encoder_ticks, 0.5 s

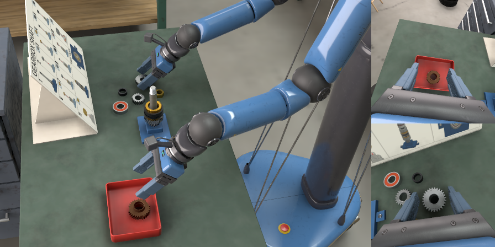R joints -13 4 76 -21 -41 -148, 588 -149 31, 67 -9 -74, -12 -99 1, 69. L joints 21 17 81 18 -60 153, 663 371 157, 67 -4 -74, -6 -100 0, 68. Torso joints 845. Base. Camera 740 1129 1155, -16 -67 -72, -98 21 3
1895,2095,2908,1805,1576,360,69,2283,2246,2969,2255,1364,3784,68,845,0,0,2048

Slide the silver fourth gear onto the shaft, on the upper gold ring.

1897,2092,2910,1809,1581,359,46,2283,2246,2969,2256,1363,3783,68,845,0,0,2048
